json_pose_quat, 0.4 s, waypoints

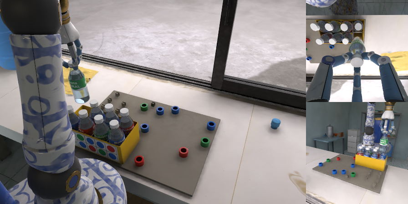R 329 324 332, 1 0 -100, 23 97 0, 24, tips 0 -21 146, 18 10 146, -17 10 146. Base. Camera -18 -388 748, 56 54 -63, 67 -74 -3
{"arm": {"position": [0.329, 0.324, 0.332], "rotation": [0.004, 0.117, 0.993, 0.000], "gripper": 0.024, "thumb": [0.000, -0.021, 0.146], "index": [0.018, 0.010, 0.146], "middle": [-0.017, 0.010, 0.146]}, "base": [0.000, 0.000, 0.000]}

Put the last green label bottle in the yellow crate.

{"arm": {"position": [0.323, 0.328, 0.287], "rotation": [0.001, 0.117, 0.993, 0.002], "gripper": 0.010, "thumb": [0.000, -0.006, 0.139], "index": [-0.001, -0.001, 0.135], "middle": [0.002, 0.000, 0.135]}}
